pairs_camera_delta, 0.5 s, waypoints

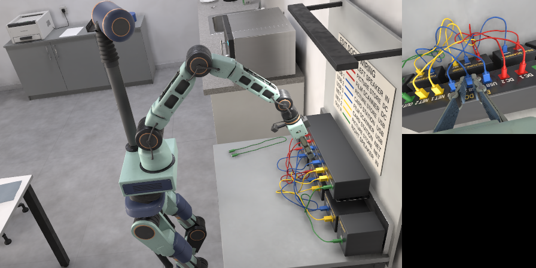R 446 74 1533, 50 71 49, -2 -56 83, 17. Base. Camera 1160, -13 -82 -55

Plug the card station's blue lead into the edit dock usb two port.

position x=+16 y=-1 z=+0 rotation rx=+0.0 ry=+0.4 rz=-0.6 grip=-17 | base forward=+0 left=+0 turn_left=+0.0
